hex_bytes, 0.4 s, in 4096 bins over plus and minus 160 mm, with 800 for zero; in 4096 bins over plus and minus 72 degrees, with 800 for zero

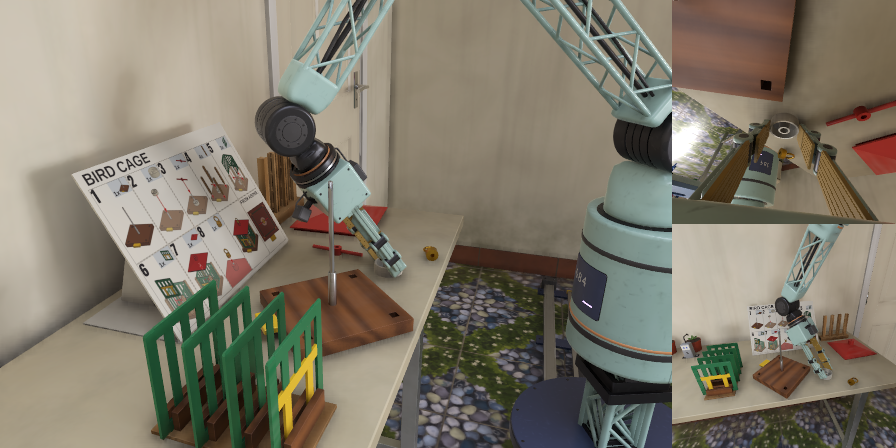R 91 442 937, 52 82 24, -41 0 91, 55. Base. Camera 475, 0 37 93, 100 1 0

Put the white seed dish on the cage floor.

7517F96EF8097FD80BBED800800800
